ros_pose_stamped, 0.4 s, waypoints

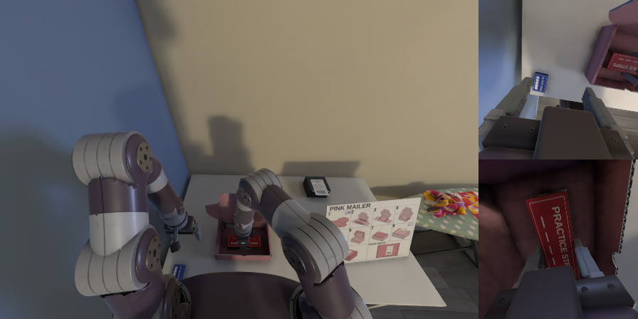R 336 -11 817, 0 -1 -100, -100 0 0, 54. L 294 219 971, 0 0 -100, 0 -100 0, 94. Base. Camera 25 2 1650, 73 1 -69, 2 -100 0
right_pose: {position: {x: 0.3356, y: -0.0107, z: 0.8167}, orientation: {x: 0.706, y: -0.708, z: 0.001, w: 0.004}}
right_gripper: {position: 0.0536}
left_pose: {position: {x: 0.2937, y: 0.2194, z: 0.9709}, orientation: {x: -1.000, y: -0.001, z: -0.002, w: 0.001}}
left_gripper: {position: 0.0935}
base: {forward: 0.0000, left: 0.0000, turn_left: 0.000}

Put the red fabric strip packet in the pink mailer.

right_pose: {position: {x: 0.3351, y: -0.0101, z: 0.8079}, orientation: {x: 0.707, y: -0.708, z: 0.000, w: 0.001}}
right_gripper: {position: 0.0706}
left_pose: {position: {x: 0.2938, y: 0.2195, z: 0.9708}, orientation: {x: -1.000, y: -0.001, z: -0.002, w: 0.001}}
